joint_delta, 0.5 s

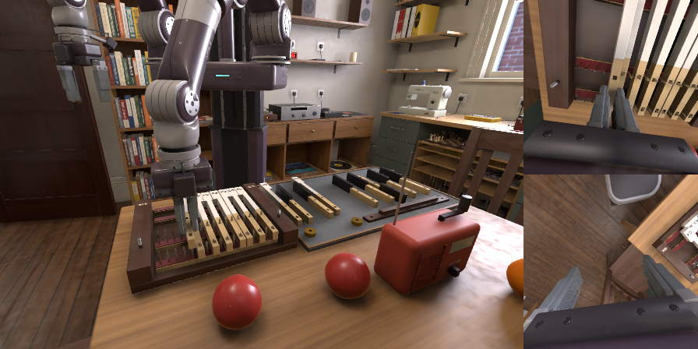R joints 6 21 9 131 0 19 -6, 348 -221 296, 0 0 -100, 0 100 0, 94. L joints -5 57 45 45 1 34 42, 517 150 84, -1 -1 -100, -62 78 0, 11. Torso joints 822. Base. Camera 861 391 341, -90 -25 -36, -27 96 1

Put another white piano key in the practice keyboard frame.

R500500500499500500500500 L501545487475504493495489 B500500500
